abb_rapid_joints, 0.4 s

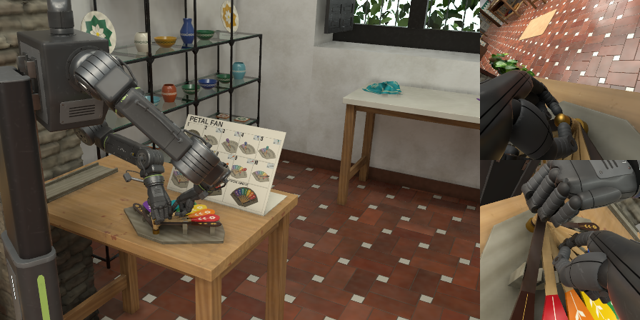R joints 37 42 -77 88 93 -61 -93, 343 -135 885, -1 1 -100, -56 83 1, 0, tips 27 66 79, 24 92 102, 4 34 54, -8 31 49, -19 32 45. L joints 22 14 -78 95 -136 54 147, 249 -110 888, 0 0 -100, 19 98 0, 5, tips 15 -26 90, 15 -50 90, 5 -38 64, -8 -34 58, -18 -33 51. Torso joints 930. Base. Camera -358 -1390 1639, 55 76 -36, 81 -58 2
T_ROB_R: MoveAbsJ [37.3,42.0,-77.5,88.1,92.7,-61.2,-92.9], vmax, fine, tool0;
T_ROB_R: g_MoveTo 0.0;
T_ROB_R: Set_thumb [27.3,65.7,79.4];
T_ROB_R: Set_index [24.2,92.3,101.7];
T_ROB_R: Set_middle [4.3,33.9,53.7];
T_ROB_R: Set_ring [-8.5,31.2,49.5];
T_ROB_R: Set_little [-18.7,31.8,45.5];
T_ROB_L: MoveAbsJ [22.4,14.3,-77.6,94.8,-136.0,53.8,146.9], vmax, fine, tool0;
T_ROB_L: g_MoveTo 5.1;
T_ROB_L: Set_thumb [15.3,-25.8,89.5];
T_ROB_L: Set_index [15.3,-49.6,90.5];
T_ROB_L: Set_middle [5.5,-37.5,64.1];
T_ROB_L: Set_ring [-8.3,-33.8,57.5];
T_ROB_L: Set_little [-17.9,-33.1,51.0];
Set_torso [929.6];
Set_base [0.0,0.0,0.0];

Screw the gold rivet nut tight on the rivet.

T_ROB_R: MoveAbsJ [37.3,42.0,-77.7,88.1,92.0,-60.9,-92.6], vmax, fine, tool0;
T_ROB_R: Set_thumb [28.0,65.1,79.6];
T_ROB_R: Set_index [23.3,88.9,103.4];
T_ROB_R: Set_middle [4.3,33.8,54.1];
T_ROB_R: Set_ring [-8.5,30.7,50.0];
T_ROB_R: Set_little [-18.5,31.8,45.4];
T_ROB_L: MoveAbsJ [22.5,14.3,-77.6,94.8,-135.9,53.9,146.9], vmax, fine, tool0;
T_ROB_L: g_MoveTo 0.0;
T_ROB_L: Set_thumb [12.4,-33.9,87.4];
T_ROB_L: Set_index [17.0,-42.3,87.8];
T_ROB_L: Set_middle [5.5,-37.6,63.7];
T_ROB_L: Set_ring [-8.3,-33.8,57.7];
T_ROB_L: Set_little [-17.5,-33.2,50.7];
